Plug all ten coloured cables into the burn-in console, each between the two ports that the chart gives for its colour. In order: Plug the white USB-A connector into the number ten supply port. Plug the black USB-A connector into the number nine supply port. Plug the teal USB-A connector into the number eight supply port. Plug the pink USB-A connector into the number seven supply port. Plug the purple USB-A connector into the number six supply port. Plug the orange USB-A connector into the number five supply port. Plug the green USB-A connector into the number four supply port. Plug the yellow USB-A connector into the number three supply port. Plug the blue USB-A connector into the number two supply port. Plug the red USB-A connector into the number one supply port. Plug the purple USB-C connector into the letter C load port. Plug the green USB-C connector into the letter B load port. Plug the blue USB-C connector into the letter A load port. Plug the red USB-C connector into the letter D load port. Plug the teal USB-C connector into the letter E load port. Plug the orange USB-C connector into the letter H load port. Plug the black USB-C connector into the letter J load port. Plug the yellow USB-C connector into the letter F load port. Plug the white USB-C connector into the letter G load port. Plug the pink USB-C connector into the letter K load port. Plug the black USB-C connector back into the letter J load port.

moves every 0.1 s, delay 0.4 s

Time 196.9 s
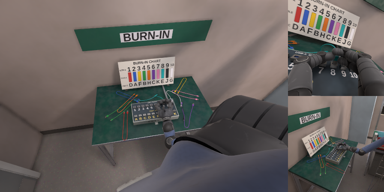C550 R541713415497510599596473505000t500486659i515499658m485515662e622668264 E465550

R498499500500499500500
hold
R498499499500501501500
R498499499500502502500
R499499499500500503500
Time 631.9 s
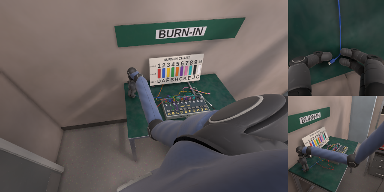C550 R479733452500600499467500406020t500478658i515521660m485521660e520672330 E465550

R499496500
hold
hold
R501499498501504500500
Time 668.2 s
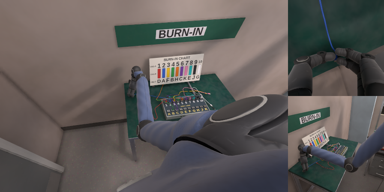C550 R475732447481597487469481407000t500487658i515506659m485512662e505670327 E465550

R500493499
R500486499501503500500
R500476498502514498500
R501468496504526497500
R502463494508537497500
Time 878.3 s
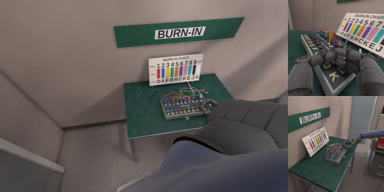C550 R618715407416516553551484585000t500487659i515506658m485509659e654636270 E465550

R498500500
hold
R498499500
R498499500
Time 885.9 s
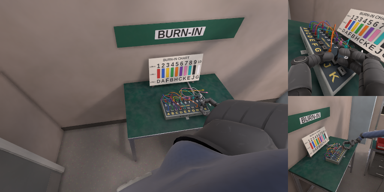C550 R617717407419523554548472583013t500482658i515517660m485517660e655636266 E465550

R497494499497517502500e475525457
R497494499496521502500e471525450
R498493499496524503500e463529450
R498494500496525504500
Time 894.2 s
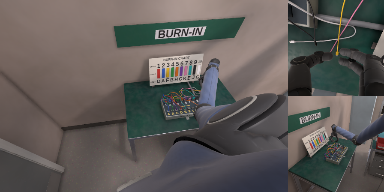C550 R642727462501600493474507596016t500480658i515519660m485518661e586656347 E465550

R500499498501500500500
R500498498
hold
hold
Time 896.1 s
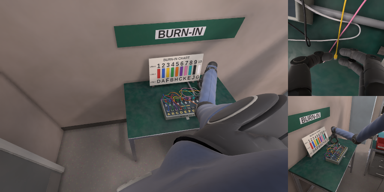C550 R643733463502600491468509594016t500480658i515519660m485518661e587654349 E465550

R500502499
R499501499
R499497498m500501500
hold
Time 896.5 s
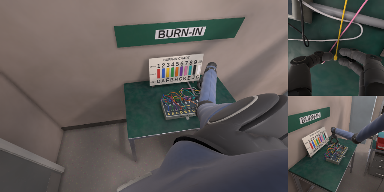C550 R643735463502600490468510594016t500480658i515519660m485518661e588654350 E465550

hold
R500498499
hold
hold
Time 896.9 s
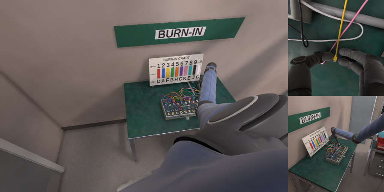C550 R643735463502600490468510594016t500480658i515518660m485518660e587654350 E465550

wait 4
R499498498
Rt500505500i500495500m500495500
hold
Rt500505500i500495500m500495500
R499498499t500504500i500495500m500495500
Rt500503500i500495500m500495500
Rt500500501i500495500m500495500
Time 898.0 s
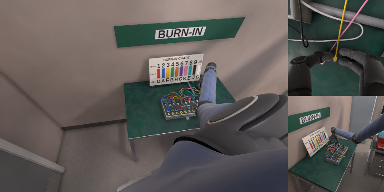C550 R643735463502600490468510594012t500482659i515516660m485517660e587654350 E465550

R500499498t500498500i500494500m500501500
Ri500494499m500501499
Ri500494499
Rt500503499i500499499m500498500
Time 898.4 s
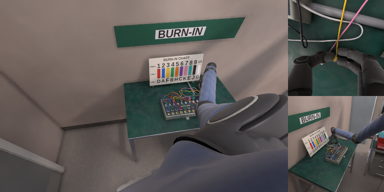C550 R643735463502600490468510594003t500486659i515511661m485512661e587654350 E465550

Rt500505498i500499498m500497499
Rm500496499
hold
R500499499
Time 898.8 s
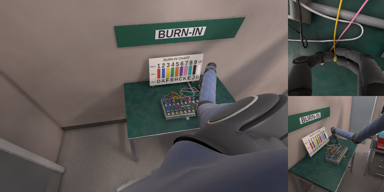C550 R643735463502600491468510594003t500484659i515505660m485512660e587654350 E465550

hold
hold
R499499498
hold
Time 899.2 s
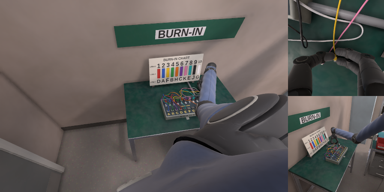C550 R643735463502600491468510594001t500485659i515506660m485512660e587654350 E465550

hold
hold
R500497498
R500495498
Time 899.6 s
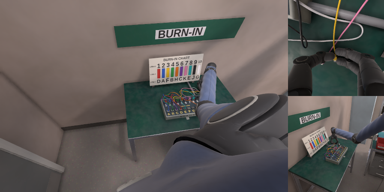C550 R643735463503600491468510594001t500485659i515506659m485512660e587654350 E465550

R500492499
R500489499t500504498i500498499
R500485499m500496498
R499485498t500505497i500497499m500495498
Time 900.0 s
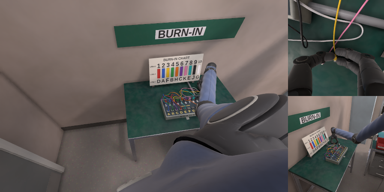C550 R643735463502600491468510594001t500486659i515506659m485511660e587654349 E465550

R499489498
Rt500506497i500497499
Ri500497498m500494497
R500498499t500507496i500496498m500493497
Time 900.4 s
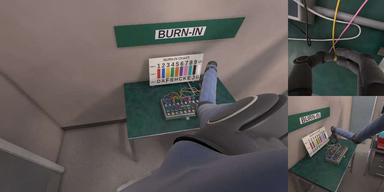C550 R643730463503600491468510594000t500486659i515506659m485512660e587654349 E465550

Rt500505498i500498499m500495498
Rt500504498
R500497498
R499493497
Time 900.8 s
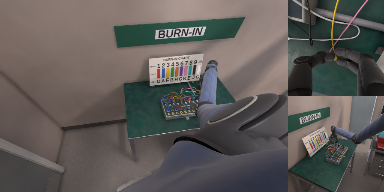C550 R643729463502600490468510594000t500486659i515505659m485512661e587654349 E465550

R498488495
R497481492501501499500
R496473489502503497500
R494466484504508493500
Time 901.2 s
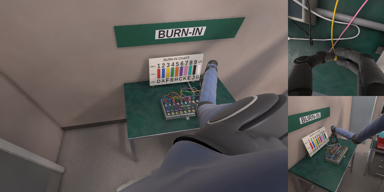C550 R643728463502600491468510594000t500486659i515505659m485512661e587655348 E465550

R493463480506513490500t500505497m500494497
R491465477510517486500t500506496i500497498
R491469477513519484500t500507496i500496498m500493497
R491475478515519485500
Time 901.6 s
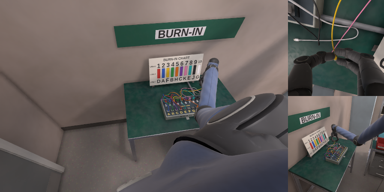C550 R642718459507600494474508596000t500486659i515505659m485512661e586661340 E465550

R491480479516518487500t500508495i500495498m500492496
R492484480518517487500
R492485481519516488500
R492486480522514490500
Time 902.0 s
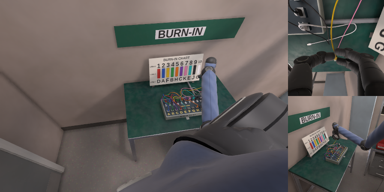C550 R638705450529595508501492600000t500486659i515504659m485512661e595669320 E465550

R491486480525513492500
R490487478528512493500e546477470
R487487475535510497500e529488461
R485488471541508501500e507506443
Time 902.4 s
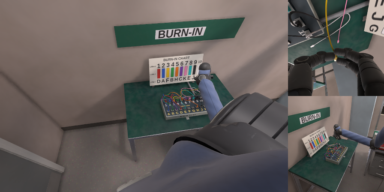C550 R635698443549584525519462590000t500486659i515503659m485512661e615666300 E465550

R486490472537505505500e491517430
R487491477531501509500e487515429
R488493481528498511500e486511430
R488495481527495515500e488505429
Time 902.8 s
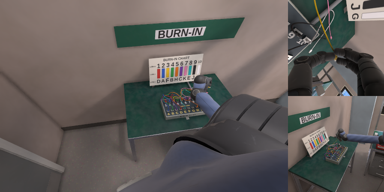C550 R630693434558562553529423557000t500486659i515503659m485512661e630660282 E465550

R487496481525493519500e493497431
R487497480523491522500e500489437
R486497481520489525500e509482446
R485499481517488529500e515477454
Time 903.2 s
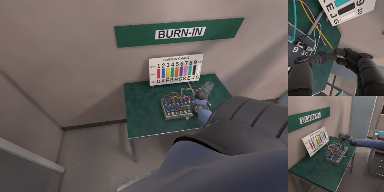C550 R625690427548544576544413523000t500486659i515503659m485512661e625665255 E465550

R484499481514487532500e516476462
R482501480510487535500e517475469
R479503480507486538500
R474508480503487540500
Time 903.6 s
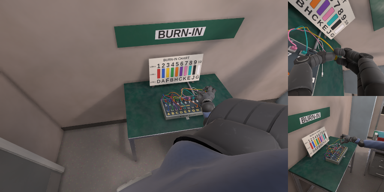C550 R618688420524532592571430506000t500486659i515503659m485512661e626659232 E465550

R470513479499488539500
R469520482498491525500
R470527485499495510500e488508495
R475533489e485511497
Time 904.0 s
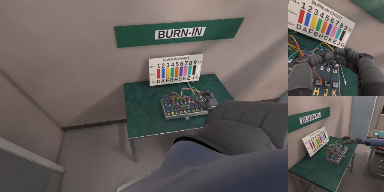C550 R608690412491526596596476515000t500486659i515503659m485512661e630652221 E465550

R483535491e485511499
R490531493e489509501
R496525495e493507502
R498517497e496505503
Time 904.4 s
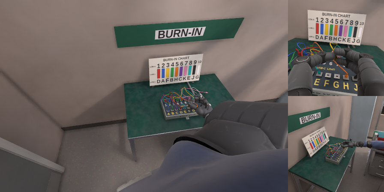C550 R596701405478524595597499523000t500486659i515503659m485512661e625654217 E465550

R499509499e498503503
R499504499e500501503
Re501500502
hold
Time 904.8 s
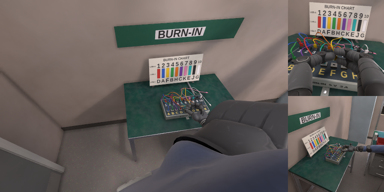C550 R594712403478524595597499523000t500486659i515503659m485512661e621657217 E465550

hold
hold
hold
R498500501
R498500502
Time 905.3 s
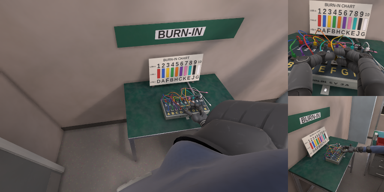C550 R594713403478524594597499523000t500486659i515503659m485512661e620657217 E465550

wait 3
R499500499
R498501499499500498500
R497502499497500496500
R497502500497500495500
R498503500497500496500
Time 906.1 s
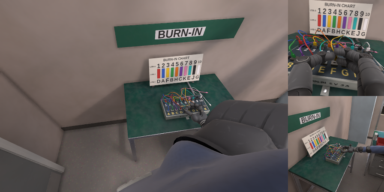C550 R593714404478524594597499523000t500486659i515503659m485512661e620657217 E465550

hold
R499501500
R498500501
R499499500
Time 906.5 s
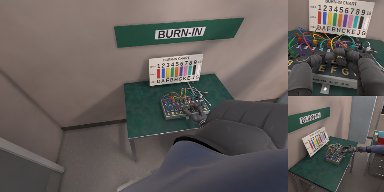C550 R593715403479528594597494523000t500486659i515503659m485512661e622657218 E465550

hold
hold
hold
hold
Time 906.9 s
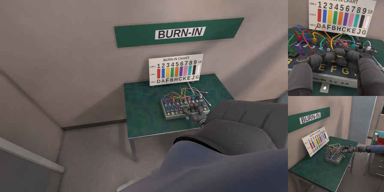C550 R593716404479530593597494523000t500486659i515503659m485512661e622657218 E465550

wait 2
R498499500499500499500
R498499501497499499500
R499500501497499500500
R499500501498499500500
R498500500
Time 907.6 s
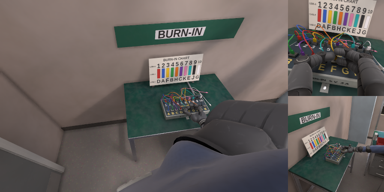C550 R593716403480530593597494523000t500486659i515503659m485512661e622657218 E465550

R498500500500499500500
hold
R499499500501499501500
R499500499501499502500
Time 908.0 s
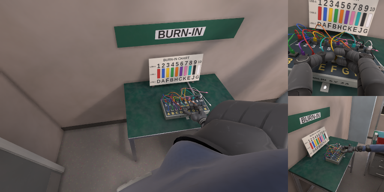C550 R593716404478533592597494525000t500486659i515503659m485512661e624656219 E465550

R500500499501500503500
R500501499
R499501500501500502500
R499501500
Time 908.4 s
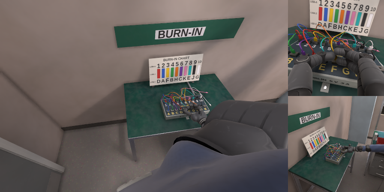C550 R592716404477532592596496526000t500486659i515503659m485512661e624656220 E465550

R499501500500500499500
hold
hold
R499499500
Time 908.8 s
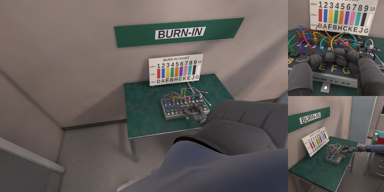C550 R593717404476530592597498526000t500486659i515503659m485512661e623656219 E465550

hold
hold
hold
hold
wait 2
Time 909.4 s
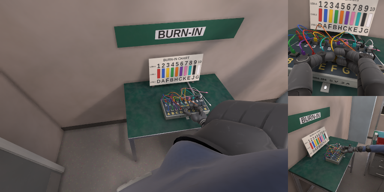C550 R593717404476531592597497526000t500486659i515503659m485512661e623656219 E465550

hold
Rt500509495m500491495
Rt500506496i500499498m500494496
R499500500t500501498i500507500m500499498
Rt500496500i500513501m500504499
Rt500495500i500513501m500505499
Rt500495500m500506500
Ri500504500m500505500
Rt500499500i500501500
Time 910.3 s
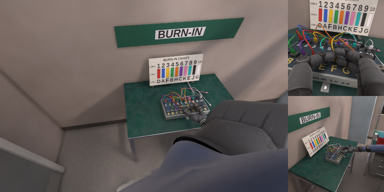C550 R593717404476531592597497526001t500486659i515506659m485512660e623656219 E465550

hold
Rm500502501
Rm500501501
hold
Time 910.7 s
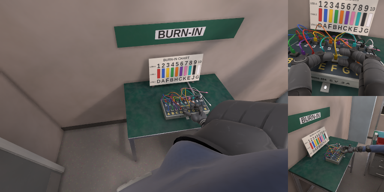C550 R593717404476531592597497526014t500481658i515517660m485517659e623656219 E465550

Rm500500501
R499500500
hold
Rm500500501
R500497500
R500493499m500499501
R499487500501504499500m500499500
R498484500501509497500
R495487501501511496500
R493495502500510497500
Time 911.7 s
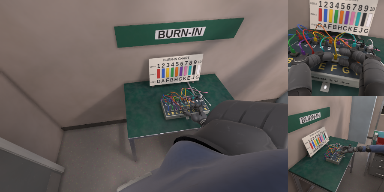C550 R593716403476531592597497526014t500481659i515517660m485518661e624656219 E465550

R492500504500507498500
R492500505
R495500503
hold
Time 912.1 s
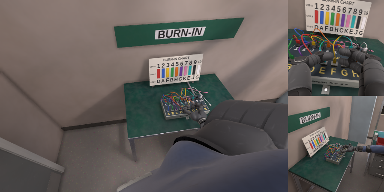C550 R592711404489530595599493514014t500481659i515517660m485517661e614661215 E465550

hold
hold
hold
hold
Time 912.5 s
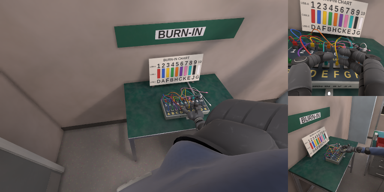C550 R591712405493531595599492510013t500482658i515517660m485517661e611663216 E465550

hold
R498499500
hold
R497500500
R497502500
R498502500
R499501500
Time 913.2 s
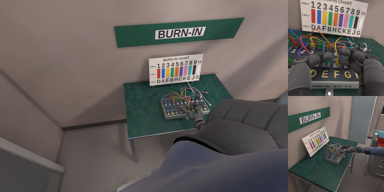C550 R590712405493531595599492510013t500482658i515517660m485517661e610663216 E465550

R499501500
R499501499
R499501498t500499501m500499499
R499502498
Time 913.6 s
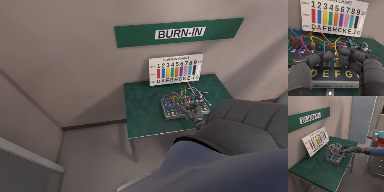C550 R590713405493530595599492510013t500482658i515517660m485517661e610663216 E465550

hold
R499503500
hold
R499504500
hold
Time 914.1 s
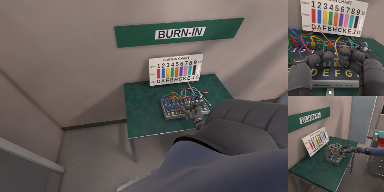C550 R590713405493530595599492510013t500482659i515517660m485517660e610663216 E465550

R500505500t500499500
R500506500
R499506500499500500500
R499507499
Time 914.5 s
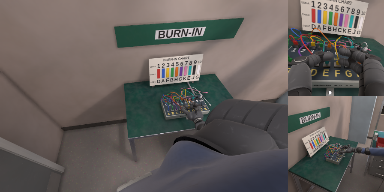C550 R590713405493530595599492510013t500482659i515517660m485517660e610664216 E465550

hold
Rm500500501
Rm500499501
hold
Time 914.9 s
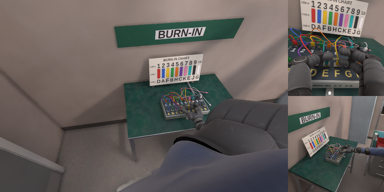C550 R591713405493531595599491510014t500481659i515517660m485517659e610664217 E465550

hold
Rt500501500m500499501
hold
R499504499
R499501500m500499501
R500497499
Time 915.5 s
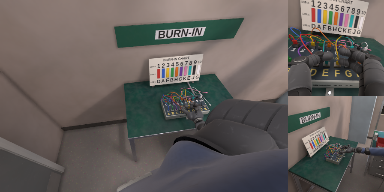C550 R591713405493531595599491510014t500481659i515517660m485517660e610664217 E465550

R501494498
R501493498
hold
Rm500500499
hold
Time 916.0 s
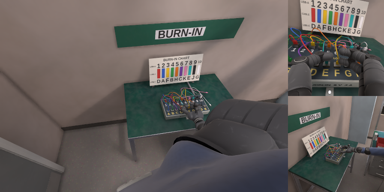C550 R591712404493531595599492510013t500481659i515517660m485517661e611663215 E465550

hold
R500497497t500498500i500501500m500502500e506497500
R502494493500500499500
R510487488499501495500
R520481485498504489500
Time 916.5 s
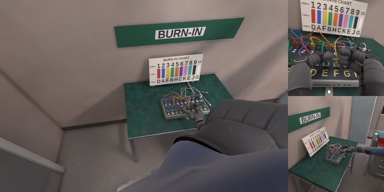C550 R591711404493531595599492510013t500482659i515517660m485516660e611663215 E465550

R530476487495508478500
R538475491491511468500
R537479498487511467500
R532486503484511470500e488518523
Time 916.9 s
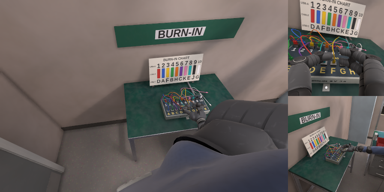C550 R596706400498533594598484508016t500480659i515518660m485518660e613659210 E465550

R529490507482510474500e488522534
R526493510479508479500e492523544
R525494512478507482500e499521554
R524495512477506485500e506517561
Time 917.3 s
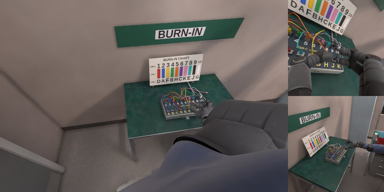C550 R613698398528543586582443502016t500480659i515518660m485518660e611662213 E465550

R522498513476504490500e508512561
R520499514476502495500e504511559
R520499515477500497500e511505561
R520500515478499498500e515501559
